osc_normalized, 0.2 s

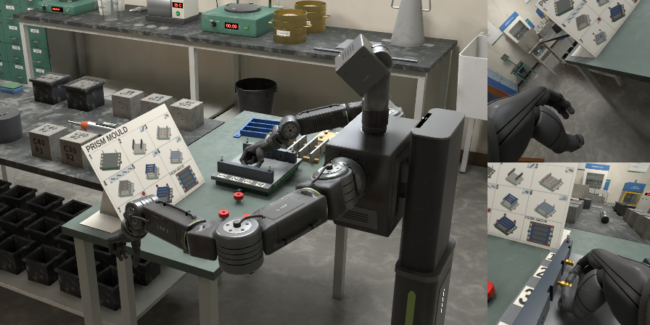R 565 -283 854, 5 54 -84, 100 -8 1, 0, tips 14 29 91, 16 46 92, 5 38 53, -8 36 47, -18 35 43. L 532 405 898, 0 0 -100, -97 26 0, 34, tips 13 -16 104, 20 -62 105, 6 -63 106, -9 -34 55, -18 -33 50. Base. Camera -427 1540 1815, 44 -80 -41, -88 -48 -1

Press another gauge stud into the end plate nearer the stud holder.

[0.000, 0.006, 0.002, 0.000, 0.000, 0.000, 1.00, 0.000, 0.007, 0.000, 0.000, 0.000, -0.006, 0.000, 0.000, 0.000, 0.000, 0.000, 0.000, 0.000, 0.000, 0.000, 0.000, 0.000, 0.000, 0.000, 0.000, 0.000, 0.16, 0.000, 0.000, 0.000, 0.000, 0.000, 0.000, 0.000, 0.000, 0.000, 0.000, 0.000, 0.000, 0.000, 0.000, 0.000, 0.000, 0.000, 0.000]
